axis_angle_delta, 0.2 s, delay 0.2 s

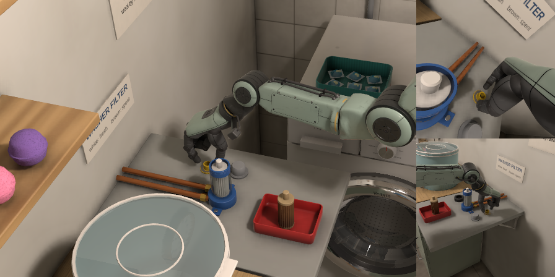R 756 -104 33, 0 0 -100, 100 0 0, 18, tips 19 30 148, 20 83 150, 8 52 89, -13 48 79. Base. Camera 191 1058 1198, 33 -69 -65, -93 -37 -8

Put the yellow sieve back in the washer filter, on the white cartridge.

position: 0.0 0.0 -0.9; rotation: -0.44 -0.88 -0.19 0.1; thumb: 0.0 0.1 0.0; index: -0.1 -0.1 0.0; middle: 0.0 0.0 0.0; ring: 0.0 0.1 0.0
base: 0.0 0.0 0.0
